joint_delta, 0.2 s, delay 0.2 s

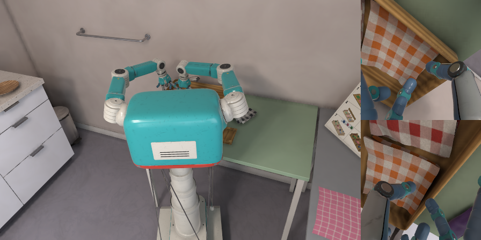R joints 88 19 -78 64 79 -76 -78, 570 -14 102, 22 4 -97, -76 63 -15, 23, tips 0 -18 123, 97 0 108, 0 18 123, -96 0 108. L joints 87 30 -81 59 95 -69 16, 609 96 103, 15 -18 -97, -85 48 -21, 22, tips 0 18 123, 96 0 108, 0 -18 124, -92 0 112. Torso joints 424. Base. Camera -959 -134 1095, 78 9 -62, 4 -100 -9

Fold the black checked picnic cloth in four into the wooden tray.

R496574525609556466463499t500500500i500500500m500500500r500500500 L537529478614526463662499t500501500i500500500m500500500r496500496 B500500500
